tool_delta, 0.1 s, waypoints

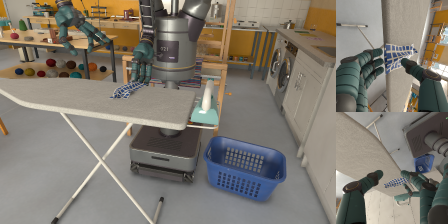R -487 295 1320, 31 93 -21, 68 -6 73, 60, tips 0 -46 232, 37 164 207, 0 43 235, -37 164 207. L -167 438 1232, -17 67 -72, -16 -74 -65, 59, tips 0 45 232, 37 -43 234, 0 -42 234, -37 -42 234. Camera 1340, 1 46 89, 100 -3 0

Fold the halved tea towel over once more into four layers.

R501500500500500500499t500501501i500500500m500500500r500500500 L500508507502499500501t500500500i500500500m500500500r500500500
